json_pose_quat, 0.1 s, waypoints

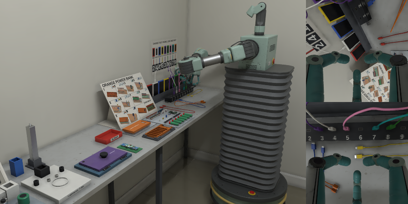R 562 -123 108, 27 4 -96, -48 -86 -18, 30, tips 0 -23 133, 20 11 133, -19 12 133. L 530 164 236, 73 1 -69, -69 -1 -73, 36, tips 0 26 133, 22 -13 132, -22 -13 132. Base. Camera -487 2041 679, 53 -80 -29, -84 -55 0
{"right": {"position": [0.562, -0.123, 0.108], "rotation": [0.058, -0.956, 0.259, -0.127], "gripper": 0.030, "thumb": [0.000, -0.023, 0.133], "index": [0.020, 0.011, 0.133], "middle": [-0.019, 0.012, 0.133]}, "left": {"position": [0.530, 0.164, 0.236], "rotation": [0.283, -0.655, 0.643, -0.277], "gripper": 0.036, "thumb": [0.000, 0.026, 0.133], "index": [0.022, -0.013, 0.132], "middle": [-0.022, -0.013, 0.132]}, "base": [0.000, 0.000, 0.000]}

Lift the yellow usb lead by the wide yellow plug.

{"right": {"position": [0.558, -0.128, 0.058], "rotation": [0.027, -0.967, 0.246, -0.060], "index": [0.019, 0.011, 0.132], "middle": [-0.019, 0.011, 0.133]}, "left": {"position": [0.533, 0.165, 0.239], "rotation": [0.285, -0.651, 0.645, -0.281], "gripper": 0.035}}
